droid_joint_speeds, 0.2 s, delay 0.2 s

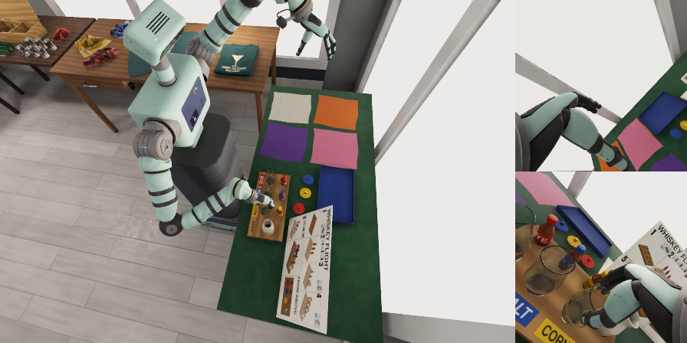R joints 9 45 -34 119 36 -81 72, 398 -230 107, 2 0 -100, 100 2 2, 43, tips 13 9 105, 17 64 105, 3 65 105. L joints 127 50 -80 75 130 -108 88, 508 91 660, 0 0 -100, -100 0 0, 81, tips 13 10 103, 18 -89 104, 3 -90 105. Torso joints 359. Base. Camera 515 -602 1129, -16 46 -87, 97 22 -6

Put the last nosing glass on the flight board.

[0.00, 0.00, 0.00, 0.00, 0.00, 0.00, 0.00, 0.41, -0.001, -0.006, 0.000, 0.001, 0.009, 0.001, -0.001, 0.008, 0.001, 0.00, 0.00, 0.00, 0.00, 0.00, 0.00, 0.00, 0.00, 0.000, 0.000, 0.000, 0.000, 0.000, 0.000, 0.000, 0.000, 0.000, 0.000, 0.000, 0.000, 0.00]
